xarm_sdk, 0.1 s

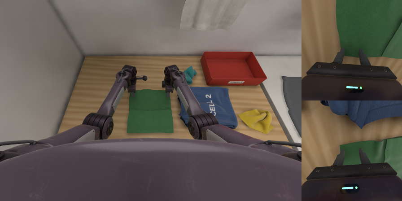R 570 -119 35, -7 0 -100, -100 0 7, 45. L 571 122 35, -6 0 -100, -100 0 6, 45. Base. Head 0 62. Camera 121 0 767, 47 0 -88, 0 -100 0
right.set_servo_cartesian([570.3, -118.6, 35.0, 176.2, -0.2, -89.8])
right.set_gripper_position(346)
left.set_servo_cartesian([571.1, 122.5, 35.0, 176.4, 0.2, -89.9])
left.set_gripper_position(345)
base.move(0.0, 0.0, 0.0)
head.move(0.0, 62.0)

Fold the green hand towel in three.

right.set_servo_cartesian([582.2, -113.4, 31.5, 176.6, -0.2, -89.8])
left.set_servo_cartesian([583.0, 122.4, 31.6, 176.8, 0.2, -89.9])
left.set_gripper_position(346)
base.move(0.2, 0.0, 0.0)
head.move(0.0, 61.8)
